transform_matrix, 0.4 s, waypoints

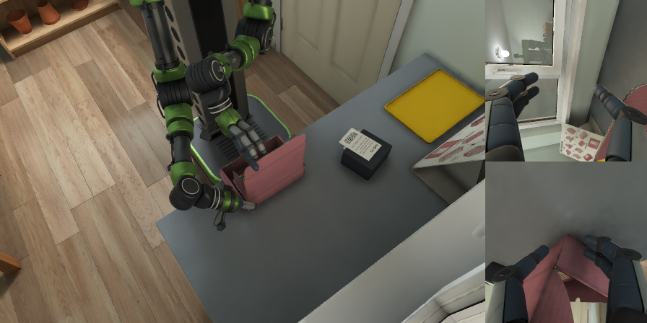R 571 -293 768, -2 39 -92, -72 -65 -26, 52, tips 0 -35 145, 12 34 147, -12 34 147. L 609 -246 1071, 98 -1 -22, -22 0 -98, 84, tips 0 51 146, 12 -50 147, -12 -50 147. Base. Camera 1023 -474 1845, -47 22 -86, 55 83 -9
right matrix: 0.698 -0.715 -0.019 0.571 -0.654 -0.649 0.388 -0.293 -0.290 -0.259 -0.922 0.768; gripper: 0.052; thumb: 0.000 -0.035 0.145; index: 0.012 0.034 0.147; middle: -0.012 0.034 0.147
left matrix: -0.006 -0.221 0.975 0.609 -1.000 0.002 -0.005 -0.246 -0.001 -0.975 -0.221 1.071; gripper: 0.084; thumb: 0.000 0.051 0.146; index: 0.012 -0.050 0.147; middle: -0.012 -0.050 0.147
base: 0.000 0.000 0.000

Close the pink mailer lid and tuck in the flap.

right matrix: 0.698 -0.716 -0.019 0.564 -0.654 -0.649 0.388 -0.292 -0.290 -0.259 -0.921 0.767; gripper: 0.053; index: 0.012 0.035 0.147
left matrix: -0.007 -0.319 0.948 0.610 -1.000 0.003 -0.006 -0.247 -0.001 -0.948 -0.319 1.051; gripper: 0.074; thumb: 0.000 0.046 0.146; index: 0.012 -0.045 0.147; middle: -0.012 -0.046 0.147
